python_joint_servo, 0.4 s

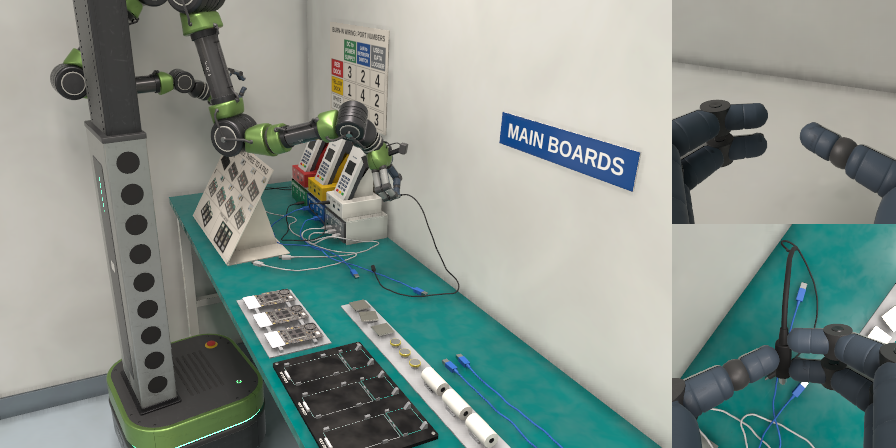R joints 55 8 100 37 -83 85, 426 -626 1032, 20 -41 -89, -84 -54 6, 5, tips 0 -12 129, 12 11 131, -12 10 131. L joints 1 -51 142 -1 -31 1, 391 229 1212, 98 3 19, 19 1 -98, 21, tips 0 19 129, 12 -19 130, -12 -18 131. Torso joints 791. Base. Camera -471 -1793 1557, 48 79 -38, 85 -52 0
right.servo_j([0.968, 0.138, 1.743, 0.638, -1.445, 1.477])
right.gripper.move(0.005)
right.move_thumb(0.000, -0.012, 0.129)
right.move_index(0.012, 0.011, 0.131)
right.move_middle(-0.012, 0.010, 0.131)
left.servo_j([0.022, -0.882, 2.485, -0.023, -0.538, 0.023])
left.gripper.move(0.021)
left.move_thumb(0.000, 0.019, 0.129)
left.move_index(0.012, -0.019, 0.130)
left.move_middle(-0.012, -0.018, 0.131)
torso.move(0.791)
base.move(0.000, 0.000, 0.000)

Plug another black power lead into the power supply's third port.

right.servo_j([0.963, 0.110, 1.983, 0.416, -1.707, 0.865])
right.gripper.move(0.000)
right.move_thumb(0.000, -0.007, 0.127)
right.move_index(0.012, 0.007, 0.129)
right.move_middle(-0.012, 0.006, 0.129)
left.servo_j([0.022, -0.882, 2.485, -0.021, -0.539, 0.020])
left.move_thumb(0.000, 0.020, 0.128)
left.move_middle(-0.012, -0.019, 0.131)
